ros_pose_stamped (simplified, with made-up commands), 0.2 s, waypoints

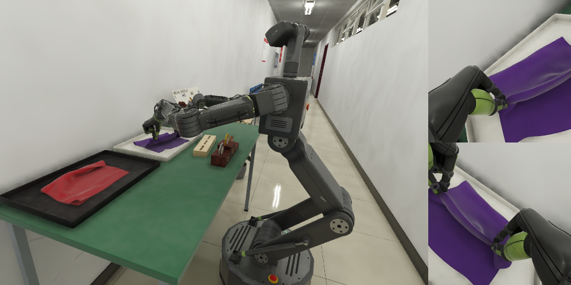R 613 10 847, 7 16 -98, 98 18 10, 0, tips 16 38 124, 16 52 126, 6 45 63, -10 43 56, -22 42 51. L 634 179 846, 7 -15 -99, -99 10 -9, 0, tips 15 -39 126, 16 -53 126, 6 -45 63, -10 -43 56, -22 -42 51. Base. Camera -123 1083 1235, 39 -86 -33, -90 -43 6
right_pose: {position: {x: 0.6126, y: 0.0097, z: 0.8470}, orientation: {x: -0.633, y: -0.769, z: -0.084, w: 0.023}}
right_gripper: {position: 0.0000}
right_thumb: {thumb_x: 0.0156, thumb_y: 0.0382, thumb_z: 0.1244}
right_index: {index_x: 0.0165, index_y: 0.0521, index_z: 0.1258}
right_middle: {middle_x: 0.0063, middle_y: 0.0450, middle_z: 0.0630}
right_ring: {ring_x: -0.0099, ring_y: 0.0429, ring_z: 0.0558}
right_little: {little_x: -0.0218, little_y: 0.0417, little_z: 0.0507}
left_pose: {position: {x: 0.6341, y: 0.1791, z: 0.8458}, orientation: {x: 0.667, y: -0.740, z: 0.080, w: 0.024}}
left_gripper: {position: 0.0000}
left_thumb: {thumb_x: 0.0147, thumb_y: -0.0389, thumb_z: 0.1258}
left_index: {index_x: 0.0163, index_y: -0.0530, index_z: 0.1260}
left_middle: {middle_x: 0.0063, middle_y: -0.0451, middle_z: 0.0627}
left_ring: {ring_x: -0.0100, ring_y: -0.0428, ring_z: 0.0560}
left_little: {little_x: -0.0219, little_y: -0.0417, little_z: 0.0509}
base: {forward: 0.0000, left: 0.0000, turn_left: 0.000}

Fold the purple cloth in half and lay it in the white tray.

right_pose: {position: {x: 0.6062, y: 0.0106, z: 0.8390}, orientation: {x: -0.635, y: -0.768, z: -0.084, w: 0.020}}
right_gripper: {position: 0.0005}
right_thumb: {thumb_x: 0.0158, thumb_y: 0.0507, thumb_z: 0.1205}
right_index: {index_x: 0.0185, index_y: 0.0387, index_z: 0.1213}
right_ring: {ring_x: -0.0103, ring_y: 0.0425, ring_z: 0.0558}
right_little: {little_x: -0.0214, little_y: 0.0415, little_z: 0.0510}
left_pose: {position: {x: 0.6278, y: 0.1802, z: 0.8388}, orientation: {x: 0.667, y: -0.740, z: 0.080, w: 0.025}}
left_thumb: {thumb_x: 0.0161, thumb_y: -0.0552, thumb_z: 0.1204}
left_index: {index_x: 0.0188, index_y: -0.0384, index_z: 0.1208}
left_middle: {middle_x: 0.0063, middle_y: -0.0446, middle_z: 0.0631}
left_ring: {ring_x: -0.0101, ring_y: -0.0424, ring_z: 0.0562}
left_little: {little_x: -0.0215, little_y: -0.0416, little_z: 0.0510}
